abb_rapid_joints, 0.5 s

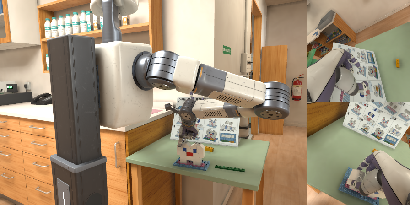R joints 65 49 -101 134 21 -59 93, 389 -58 105, -8 30 -95, 97 26 0, 13, tips 15 27 124, 15 67 125, 7 45 62, -10 42 56, -22 41 51. L joints 100 19 -105 58 -59 51 152, 700 39 282, 0 0 -100, -51 86 0, 28, tips 16 -17 124, 15 -77 125, 6 -43 74, -10 -40 66, -21 -40 59. Torso joints 689. Base. Camera -473 -663 447, 74 66 -14, 67 -74 -3
T_ROB_R: MoveAbsJ [65.4,49.4,-100.9,134.0,20.6,-58.8,93.2], vmax, fine, tool0;
T_ROB_R: g_MoveTo 13.5;
T_ROB_R: Set_thumb [15.2,27.4,123.5];
T_ROB_R: Set_index [15.1,66.9,125.0];
T_ROB_R: Set_middle [6.9,44.9,62.3];
T_ROB_R: Set_ring [-10.3,41.9,56.4];
T_ROB_R: Set_little [-21.8,41.4,51.2];
T_ROB_L: MoveAbsJ [99.7,18.8,-104.8,58.1,-59.4,51.3,152.1], vmax, fine, tool0;
T_ROB_L: g_MoveTo 27.8;
T_ROB_L: Set_thumb [15.6,-17.0,124.0];
T_ROB_L: Set_index [15.2,-76.5,125.4];
T_ROB_L: Set_middle [5.7,-43.1,74.0];
T_ROB_L: Set_ring [-9.9,-39.8,66.1];
T_ROB_L: Set_little [-21.1,-39.5,59.2];
Set_torso [688.8];
Set_base [0.0,0.0,0.0];

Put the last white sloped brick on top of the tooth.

T_ROB_R: MoveAbsJ [66.7,49.7,-100.2,135.3,22.7,-59.8,92.8], vmax, fine, tool0;
T_ROB_R: g_MoveTo 23.9;
T_ROB_R: Set_thumb [15.1,17.1,123.8];
T_ROB_R: Set_index [16.2,75.6,125.8];
T_ROB_R: Set_middle [6.9,43.9,64.4];
T_ROB_R: Set_ring [-10.3,41.9,57.4];
T_ROB_R: Set_little [-21.8,40.4,52.2];
T_ROB_L: MoveAbsJ [99.6,18.8,-104.8,58.2,-59.4,51.2,152.1], vmax, fine, tool0;
T_ROB_L: Set_thumb [15.6,-17.2,124.0];
T_ROB_L: Set_index [15.1,-77.1,125.3];
T_ROB_L: Set_middle [5.7,-43.1,74.2];
T_ROB_L: Set_ring [-9.9,-39.9,65.6];
T_ROB_L: Set_little [-21.6,-39.4,58.6];
Set_base [-0.1,0.0,0.0];
